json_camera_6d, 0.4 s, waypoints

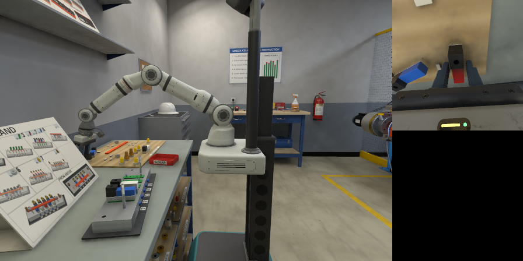R -582 135 1068, -21 96 20, -14 18 -97, 32. Base. Camera 347, -2 -98 -18
{"arm": {"position": [-0.582, 0.135, 1.068], "rotation": [0.967, 0.233, -0.100, -0.143, 0.176, -0.974], "gripper": 0.032}, "base": [0.000, 0.000, 0.000]}

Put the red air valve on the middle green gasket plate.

{"arm": {"position": [-0.582, 0.135, 1.067], "rotation": [0.967, 0.233, -0.100, -0.143, 0.176, -0.974], "gripper": 0.010}, "base": [0.000, 0.000, 0.000]}
